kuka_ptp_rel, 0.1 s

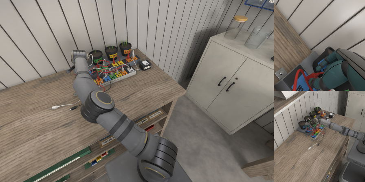R joints -36 61 -60 53 -115 -41 157, 717 123 76, 19 -1 -98, 97 13 19, 12, tips 13 22 105, 13 56 105, 5 36 62. Torso joints 480. Base. Head -30 49. Camera 8 120 569, 57 -34 -75, -51 -86 0

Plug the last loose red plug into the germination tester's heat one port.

PTP_REL {A1 0.78, A2 0.29, A3 0.24, A4 -0.86, A5 0.45, A6 -0.65, A7 0.83}
GRIP(10.8)
